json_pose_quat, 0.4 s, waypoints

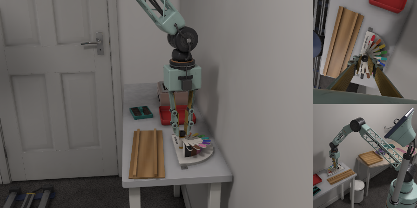R 900 225 92, 0 0 -100, 99 15 0, 26. Base. Camera 723 -995 649, 6 93 -35, 100 -8 -2
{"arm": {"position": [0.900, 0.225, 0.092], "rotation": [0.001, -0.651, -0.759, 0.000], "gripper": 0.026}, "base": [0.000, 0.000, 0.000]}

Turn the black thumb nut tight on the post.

{"arm": {"position": [0.899, 0.225, 0.091], "rotation": [0.002, -0.860, -0.509, 0.001], "gripper": 0.019}}
